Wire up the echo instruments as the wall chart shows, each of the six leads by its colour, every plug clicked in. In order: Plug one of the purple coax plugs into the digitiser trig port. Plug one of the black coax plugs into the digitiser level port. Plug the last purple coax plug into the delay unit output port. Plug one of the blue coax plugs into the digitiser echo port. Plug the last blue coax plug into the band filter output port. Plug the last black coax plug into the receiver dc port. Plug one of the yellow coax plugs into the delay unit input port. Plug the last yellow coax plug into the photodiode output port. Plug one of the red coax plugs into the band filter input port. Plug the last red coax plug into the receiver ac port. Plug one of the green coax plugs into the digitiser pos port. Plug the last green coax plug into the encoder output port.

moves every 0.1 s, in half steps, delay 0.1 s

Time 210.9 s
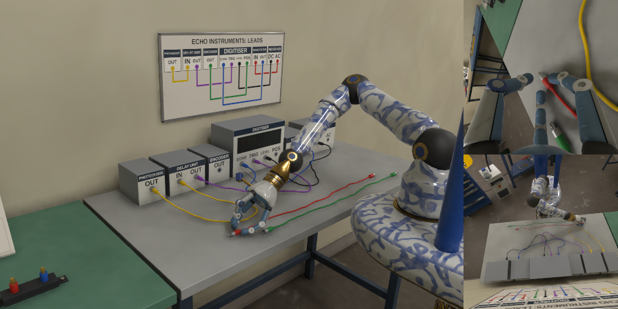C519 R508636493438559448545581538030t500477647i520511647m480511647e601550562

R500506500
R500506500
R500508500
R500508500
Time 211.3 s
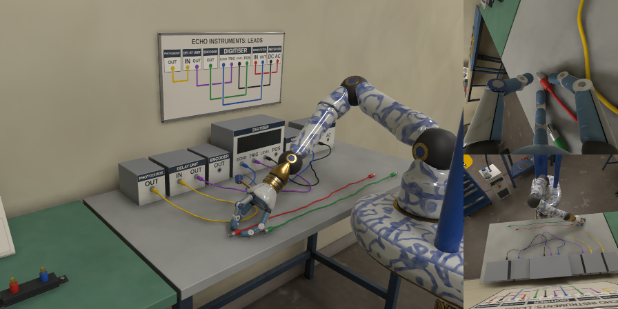C519 R508637493438559448545581538029t500477647i520511647m481511647e601551562

R502508500
R500498500
Rm499503501
Ri500502500
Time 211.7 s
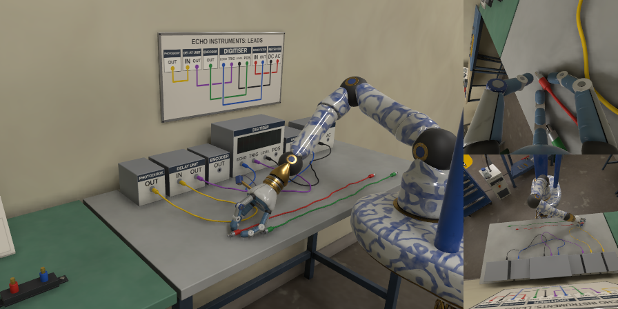C519 R508637493438559448545581538029t500477647i520511647m481511647e601551562

hold
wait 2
R500504500t500505500i496498500m505498500
R500506500
R500510500t500505500m505498500
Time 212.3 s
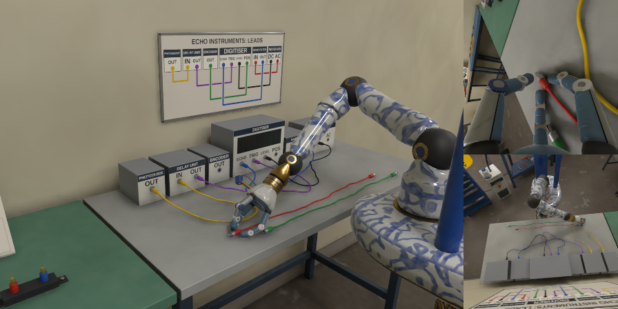C519 R508638493438559448545581538023t500481647i518509646m483508647e601552562

R500510500t500505500i496499500m505498500
R500508500t500505500i496500501m505500501
Rt500505500i496501501m505500501
Rt500505500i496501501m505501501
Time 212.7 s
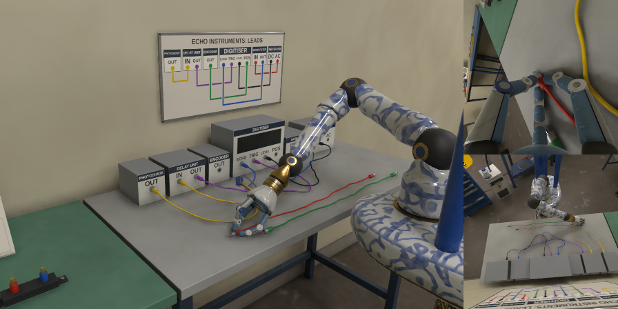C519 R508639493438559448545581538012t500487647i515504646m488503647e600553562

Rt500505500i500504501m501503500
Rt500505499
Rt500503498i493501498m507500497
Rt500508495i486496494m515495493
Rt500513492i480492489m521491488
Rt500514492i479492488m521491487
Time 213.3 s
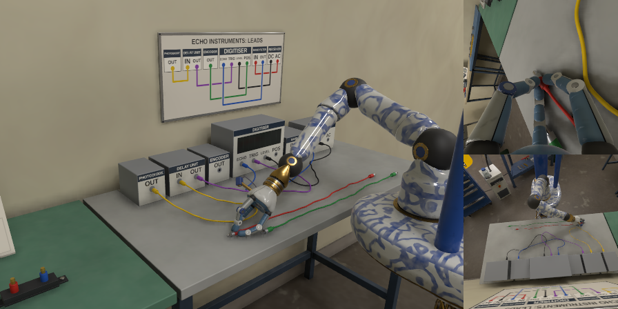C519 R508639493438559448545581538006t500491646i513503646m490502646e600553562

hold
hold
R502486502500502500500i480493489
R504468506
R511452518500506500500
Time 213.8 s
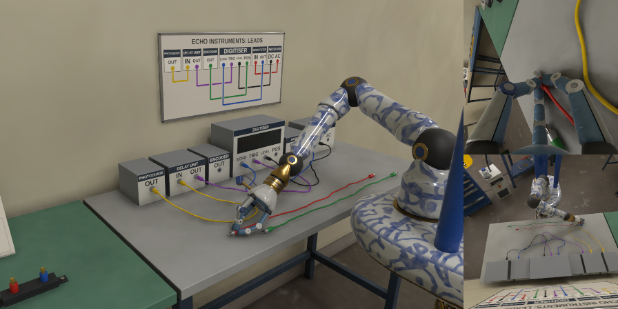C519 R509636493437559449545581537005t500493645i513504646m490502646e602550562

R518440533500514500500t500510494i479492487m521492487
R524432551500520500500t500508495i482494489m520493488
R531428565500524500500
R535440572500526500500
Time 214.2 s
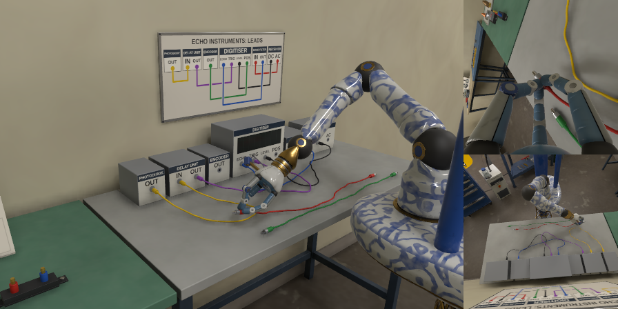C519 R514621504431559459550581531001t500496643i511502645m490502646e615535560

R524468547498518500500
R507492516
hold
Ri483495490m519493488
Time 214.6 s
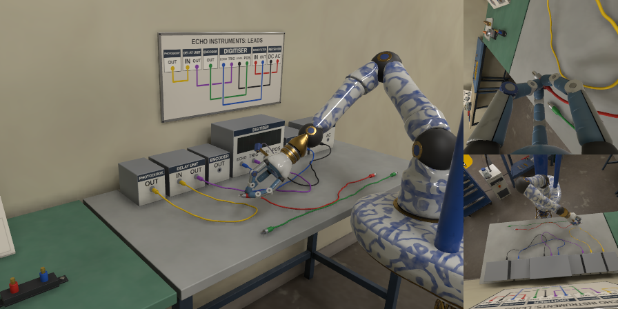C519 R517617510428559464553581526001t500496643i511502645m490502646e622532559

Rt500501499i491500496m511497494
Rt500496502i497503500m505501499
hold
Rm505501498
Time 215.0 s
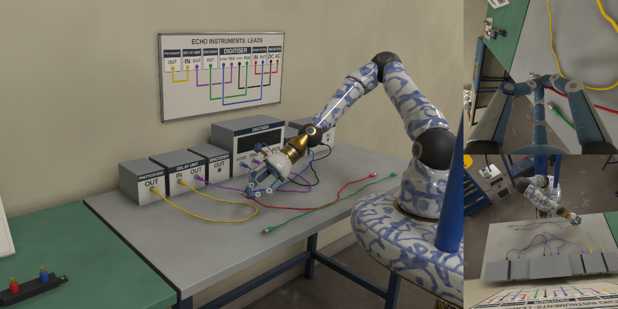C519 R517617510428559464553581526003t500493645i511504646m490503647e622532559

Rt500504498i491497495m511496494
Rt500510494i484493490m518492488
R500502496t500511494i482492489m520491487
R498508490i482493489
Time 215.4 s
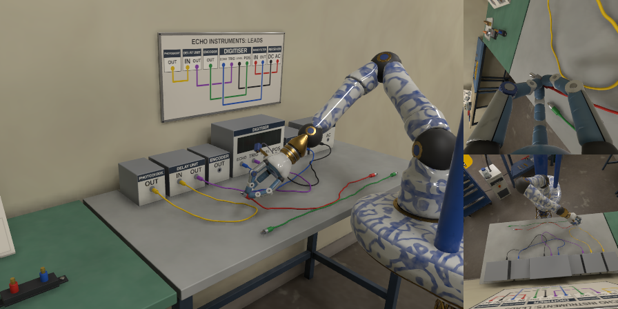C519 R517618510428559464553581526001t500496643i511502645m491503646e621532559

R495514480500498500500
R493522470
R488528462500498500500
R486536453500496500500
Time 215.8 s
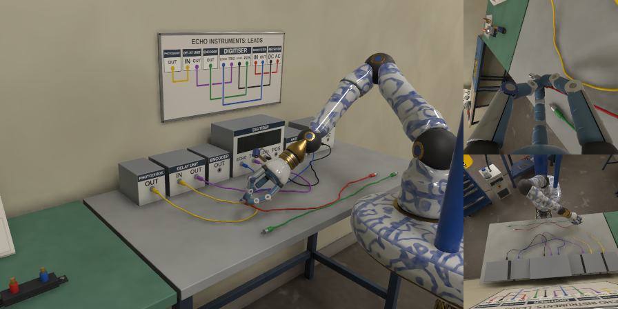C519 R515622504428559463552581527001t500496643i511502645m491503646e614534559

R484540453
R482542461502498500500
R485542469502496500500
R487540481
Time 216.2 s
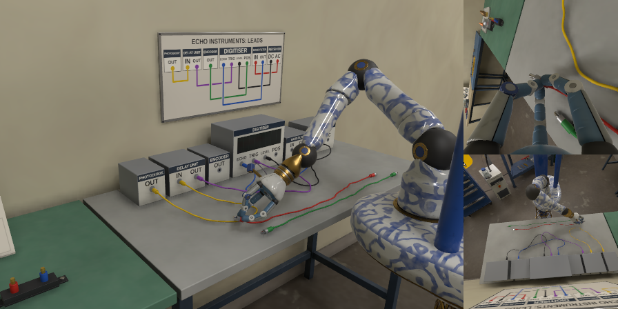C519 R511631495429559461551581528001t500496643i511502645m491503646e602539557

R487534489500498500500
R490524494
R496514498
hold
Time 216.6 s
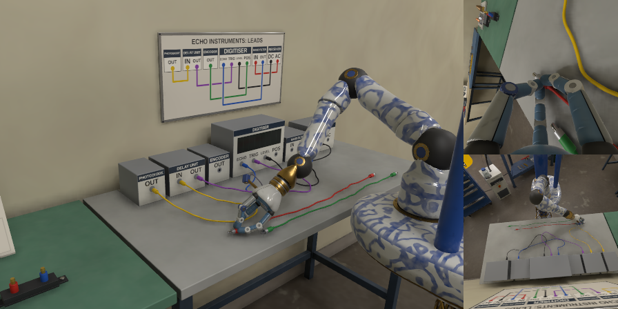C519 R509637494429559460551581529000t500496643i511501645m491503646e598545558

hold
Rt500507496i483496490m519491488
Rt500501499i491500496m511496494
Rt500496502i497504500m504500498
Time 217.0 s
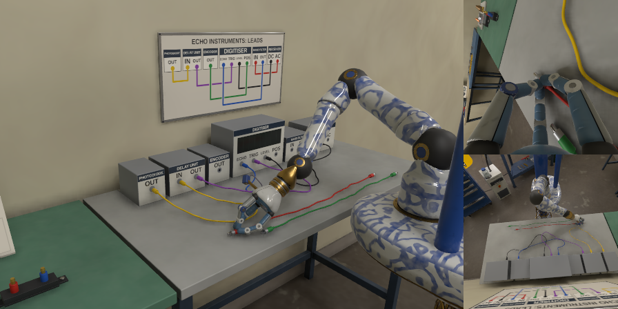C519 R509637494429559460551581529001t500496644i511501645m491503646e598545558

Rt500496501i498503499
R500500500t500495501i500504500m501501499
Rt500492502i502505501m497504500
Rt500491502i503505501m494505500
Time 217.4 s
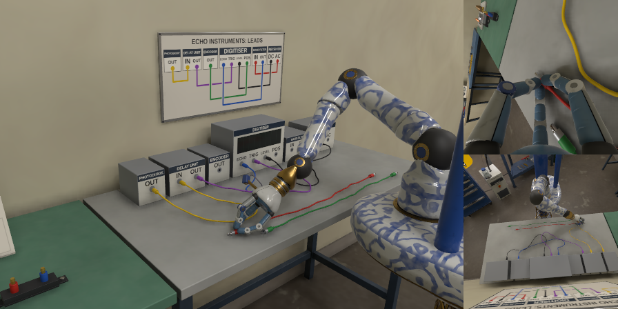C519 R509637494429559460551581529006t500489645i513503645m491504646e598545558

Ri502506501m494505501
Ri502506501
Rt500497500i503506501m497502500
R504496502t500494500i507508501m494503500
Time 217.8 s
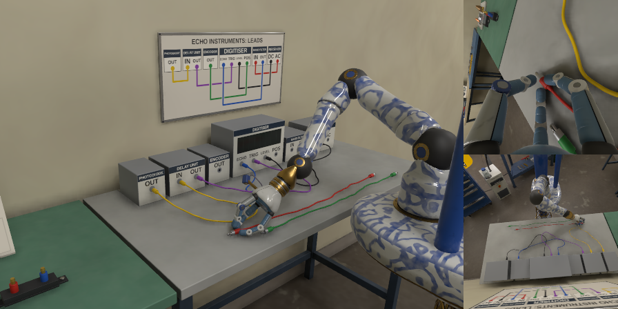C519 R509637494429559460551581529019t500483646i515509646m485509646e598545558

R506490504t500494500
R510484506i503501500
R514482509
R521482511
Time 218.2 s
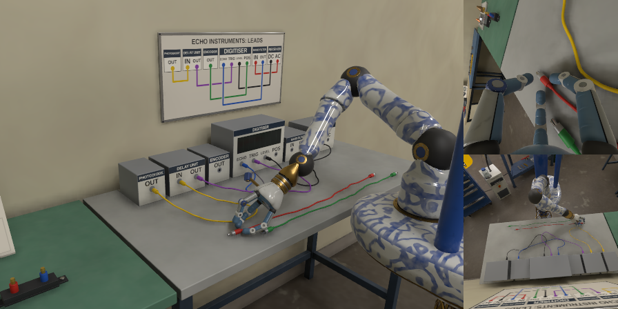C519 R511634495429559460551581529031t500477646i521513647m480511646e601542558

R525486513
R523490513
R519492511
R514494507
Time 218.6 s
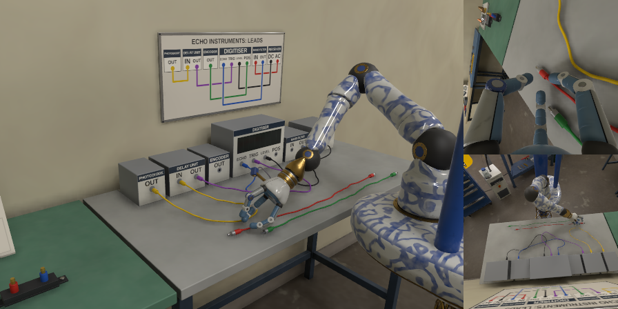C519 R516632498429559460551581529031t500477646i520512647m480512646e607540560

R510496506
hold
hold
hold
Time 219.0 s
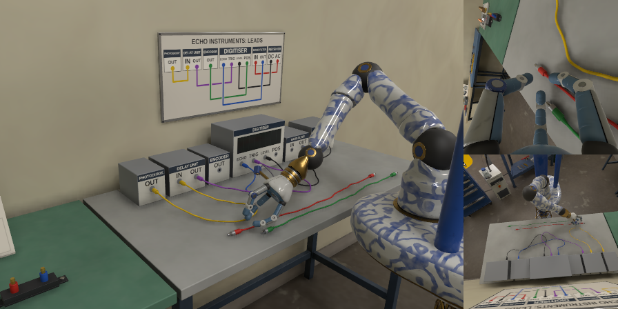C519 R517631498429559460551581529031t500477646i520512647m480512646e609540561

R498500498
R494500496500498500500
R490500496500496500500
R490500494
R492502494500496500500
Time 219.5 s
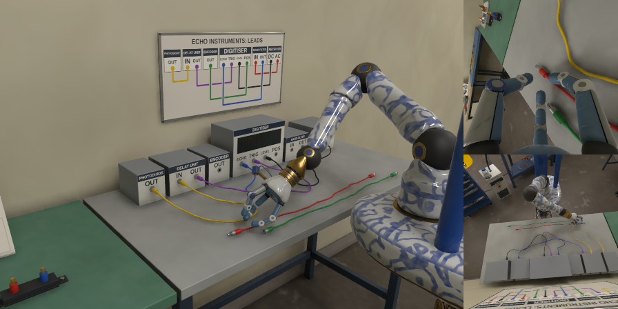C519 R516631498430559459550581530031t500477646i520512647m480512646e607541560

R492502496
R492500496500498500500
R492500494500496500500
R490500494
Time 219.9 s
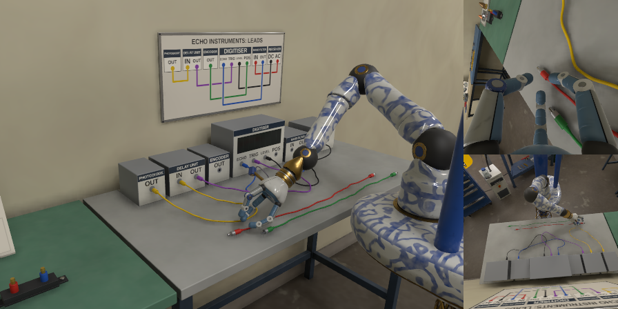C519 R514632497431559458550581531031t500477646i520512647m480512646e606542561

R490500496500498500500
R492502494500496500500
R492502494
R492502496500498500500
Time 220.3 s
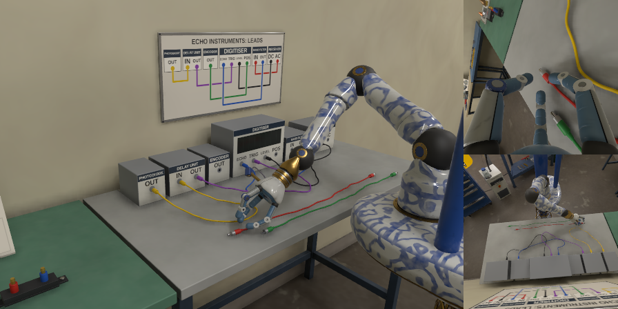C519 R512632495432559456549581532031t500477646i520512647m480512646e604543560

R492504496
R494506496
R494508496498498500500
R494508496
